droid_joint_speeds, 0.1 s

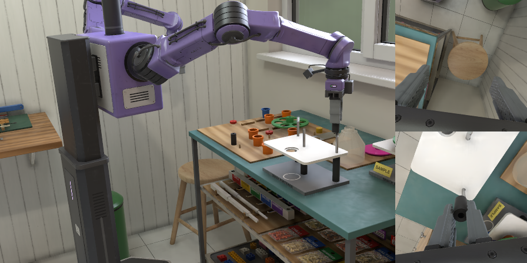R joints 143 55 9 74 -29 -83 72, 508 -552 220, 0 0 -100, 83 56 0, 21. L joints 162 50 11 111 -33 -81 48, 454 354 266, 0 0 -100, 0 100 0, 94. Torso joints 723. Base. Camera -529 -1541 634, 47 83 -30, 86 -51 -7

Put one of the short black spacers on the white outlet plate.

[-0.13, 0.00, 0.04, -0.08, 0.01, 0.06, -0.07, 1.00, -0.05, -0.03, 0.03, -0.03, 0.01, 0.00, 0.00, 0.00, 0.000, 0.000, 0.000, 0.00]
